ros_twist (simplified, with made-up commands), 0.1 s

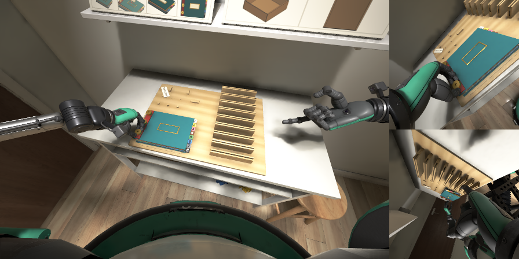R 402 -306 238, 32 91 27, -7 31 -95, 56, tips 17 21 106, 26 143 97, 6 40 64, -10 38 59, -21 38 54. L 394 235 68, -2 1 -100, -92 40 2, 17, tips 16 -32 124, 23 -65 125, 6 -63 125, -10 -41 57, -22 -41 52. Base. Head 1 52. Camera 103 2 526, 55 1 -83, 2 -100 0

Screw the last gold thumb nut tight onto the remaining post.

right_twist: {linear: {x: 0.000, y: 0.000, z: 0.000}, angular: {x: 0.00, y: 0.00, z: 0.00}}
right_gripper: {position: 0.056}
right_thumb: {thumb_x: 0.000, thumb_y: 0.000, thumb_z: 0.000}
right_index: {index_x: 0.000, index_y: 0.000, index_z: 0.000}
right_middle: {middle_x: 0.000, middle_y: 0.000, middle_z: 0.000}
right_ring: {ring_x: 0.000, ring_y: 0.000, ring_z: 0.000}
right_little: {little_x: 0.000, little_y: 0.000, little_z: 0.000}
left_twist: {linear: {x: 0.000, y: 0.000, z: 0.000}, angular: {x: -0.02, y: -0.01, z: -1.23}}
left_gripper: {position: 0.002}
left_thumb: {thumb_x: 0.000, thumb_y: 0.000, thumb_z: 0.000}
left_index: {index_x: 0.000, index_y: 0.000, index_z: 0.000}
left_middle: {middle_x: 0.000, middle_y: 0.000, middle_z: 0.000}
left_ring: {ring_x: 0.000, ring_y: 0.000, ring_z: 0.000}
left_little: {little_x: 0.000, little_y: 0.000, little_z: 0.000}
cmd_vel: {linear: {x: 0.000, y: 0.000}, angular: {z: 0.00}}
head: {pan: 0.00, tilt: 0.00}
